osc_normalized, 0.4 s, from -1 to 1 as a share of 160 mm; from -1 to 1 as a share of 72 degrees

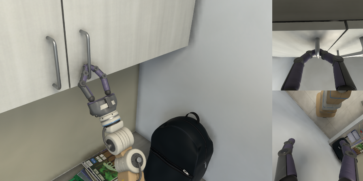R 349 -197 1361, 0 0 -100, 0 100 0, 126, tips 0 -74 146, 0 74 147. L 465 598 1533, 47 44 77, -69 73 0, 0, tips 0 6 145, 0 -4 145. Camera -207 466 1860, 86 -2 -51, 1 -100 5

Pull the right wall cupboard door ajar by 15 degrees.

[-0.013, -0.013, 0.001, 0.000, 0.000, 0.000, -1.00, 0.000, 0.000, 0.000, 0.000, 0.000, 0.000, -0.208, -0.262, 0.009, 0.003, -0.005, 0.050, 1.00, 0.000, -0.073, -0.097, 0.000, 0.092, -0.152]
